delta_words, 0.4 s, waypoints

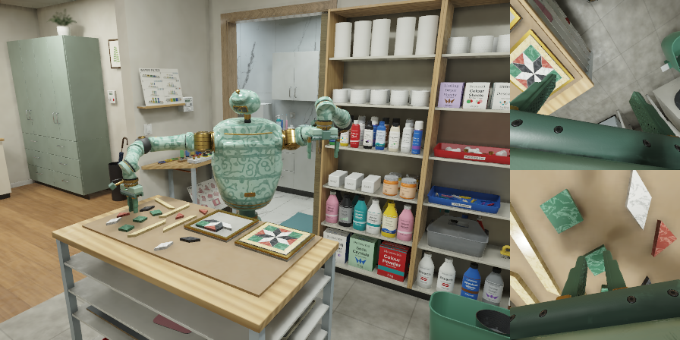R -569 600 1545, 0 100 0, -80 0 60, 25. L 297 337 1519, 0 100 0, 99 0 13, 110. Base. Camera 1555, 0 26 97, 100 0 0

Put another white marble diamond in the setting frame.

R left 57 down 1 away 2 cw 9 open 28 L right 0 tipaway 0 B500500500
